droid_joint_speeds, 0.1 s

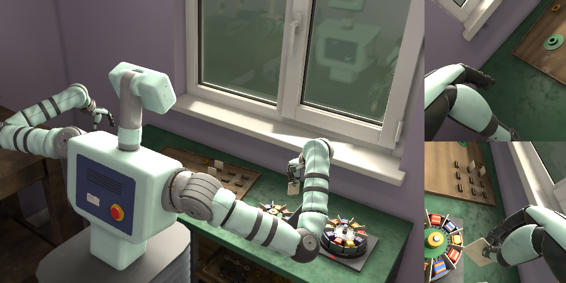R joints 32 61 9 109 122 -111 15, 477 -331 962, 1 1 -100, 63 77 1, 0, tips 13 35 104, 19 46 105, 6 45 105. L joints -33 75 55 128 104 -82 43, 357 458 970, 0 0 -100, -100 0 0, 81, tips 13 10 103, 18 -89 104, 3 -90 105. Torso joints 191. Base. Camera -662 -787 1782, 72 50 -49, 58 -82 1

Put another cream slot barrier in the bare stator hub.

[-0.13, 0.15, 0.28, -0.74, 0.60, -0.52, -0.88, 1.00, 0.000, 0.000, 0.000, 0.000, 0.000, 0.000, 0.000, 0.000, 0.000, 0.02, -0.01, -0.09, -0.01, -0.07, 0.05, -0.02, 0.00, 0.000, 0.000, 0.000, 0.000, 0.000, 0.000, 0.000, 0.000, 0.000, 0.016, 0.000, 0.000, 0.00]
